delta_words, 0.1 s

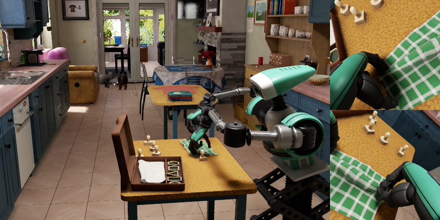R 168 644 2059, 2 99 -10, -97 -1 -25, 0, tips 15 41 124, 24 47 125, 6 52 125, -10 43 56, -22 42 51. L 196 681 1869, 33 94 13, 94 -34 8, 72, tips 15 -3 125, 23 -90 125, 6 -90 125, -10 -40 66, -21 -39 60. Base. Camera 714, 0 24 97, 100 0 0

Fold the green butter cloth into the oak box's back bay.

R right 0t501512495i498495498m500494497r500500500l500500500 L down 2 tipaway 0 open 1t500500500i500500500m500500500r500500500l500500500 B500500500
